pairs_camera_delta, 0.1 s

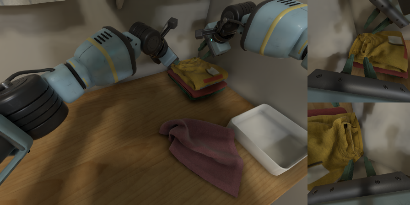R 211 -214 623, -16 16 97, -36 -93 10, 31. L 81 -177 584, 52 1 86, 53 79 -33, 29. Base. Head 0 45. Camera 404, 0 -71 -71

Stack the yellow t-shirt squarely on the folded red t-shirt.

R: position x=-2 y=+3 z=+15 rotation rx=+0.4 ry=-0.6 rz=+0.2 | L: position x=+11 y=+0 z=+15 rotation rx=+0.0 ry=+0.8 rz=-0.7 | base forward=+0 left=+0 turn_left=+0.0 | head pan=+0.0 tilt=-0.1
